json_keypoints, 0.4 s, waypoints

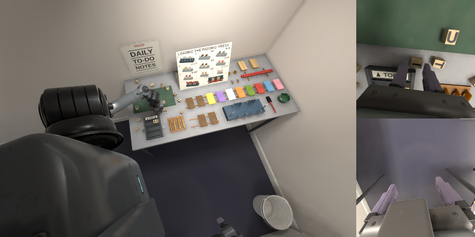R 275 -281 1001, 0 0 -100, 0 -100 0, 94. L 218 505 835, 0 0 -100, 96 -27 0, 36. Base. Head 66 69. Camera 183 51 1783, 15 33 -93, 91 -41 0
{"right": {"points": [274.6, -280.8, 1120.8, 274.5, -223.8, 1000.8, 274.5, -337.8, 1000.8]}, "left": {"points": [218.6, 505.2, 954.5, 245.3, 497.4, 834.5, 191.6, 512.2, 834.5]}, "base": [0.0, 0.0, 0.000], "head": [1.150, 1.199]}

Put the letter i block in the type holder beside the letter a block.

{"right": {"points": [274.6, -280.6, 1120.8, 274.6, -223.5, 1000.8, 274.6, -337.5, 1000.7]}, "left": {"points": [219.3, 505.6, 944.7, 235.6, 500.9, 824.7, 203.1, 509.9, 824.7]}}
